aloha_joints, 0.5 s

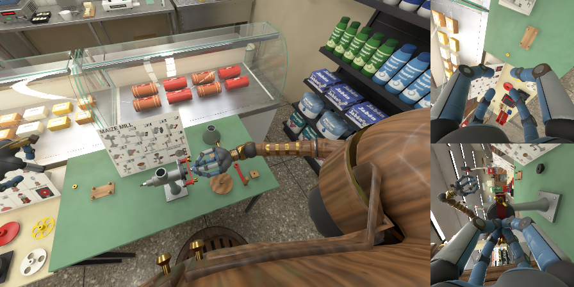R joints 74 64 -132 108 164 -39 102, 457 -53 192, 2 100 -8, -75 -4 -66, 5, tips 0 -12 178, 12 -1 177, -1 12 177, -13 0 178. L joints 89 70 -79 131 -122 100 -83, 564 517 384, 37 21 -91, -35 -87 -34, 56, tips 0 38 179, 38 0 179, 0 -38 179, -38 0 179. Torso joints 468. Base. Camera 102 -24 901, 53 -19 -82, -34 -94 0
[1.559, 1.229, -1.384, 2.279, -2.130, 1.739, -1.443, 0.29, 0.000, 0.038, 0.179, 0.038, 0.000, 0.179, 0.000, -0.038, 0.179, -0.038, 0.000, 0.179, 1.300, 1.111, -2.309, 1.884, 2.864, -0.688, 1.784, 0.02, 0.000, -0.012, 0.178, 0.012, -0.001, 0.177, -0.001, 0.012, 0.177, -0.013, 0.000, 0.178, 0.468, 0.000, 0.000, 0.000]

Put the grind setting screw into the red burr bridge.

[1.560, 1.229, -1.383, 2.280, -2.129, 1.738, -1.444, 0.29, 0.000, 0.038, 0.179, 0.038, 0.000, 0.179, 0.000, -0.038, 0.179, -0.038, 0.000, 0.179, 1.257, 1.108, -2.281, 1.833, 2.847, -0.768, 2.602, 0.00, -0.002, 0.003, 0.169, 0.002, 0.005, 0.172, 0.004, 0.004, 0.172, 0.005, -0.009, 0.166, 0.468, 0.000, 0.000, 0.000]
